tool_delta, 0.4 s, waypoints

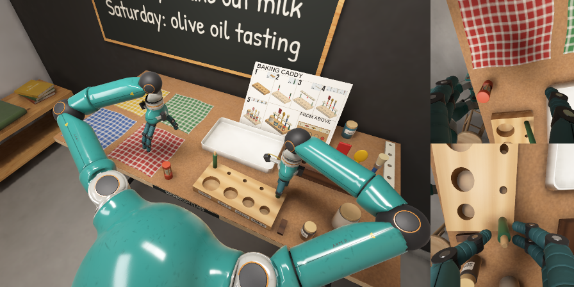R 229 731 508, 0 100 4, 46 -3 89, 31, tips 0 -25 145, 12 23 146, -12 23 146. L -207 673 700, 0 100 -1, 65 1 76, 126, tips 0 75 145, 12 -74 147, -12 -74 147. Base. Camera 828, 0 71 70, 100 0 0

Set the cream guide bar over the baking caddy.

R500500495500500500527t500486500i500515500m500516500 L500500500
